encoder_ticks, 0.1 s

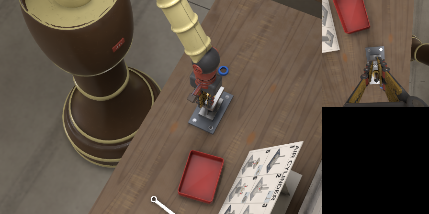R joints -1 27 37 86 0 30 -99, 603 12 140, 0 0 -100, -98 -18 0, 14. Torso joints 412. Camera 1104 -602 1767, -34 28 -90, 75 66 -8
2035,2352,2468,3023,2047,2392,921,14,412

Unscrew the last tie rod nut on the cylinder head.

2034,2356,2466,3018,2048,2395,569,10,412
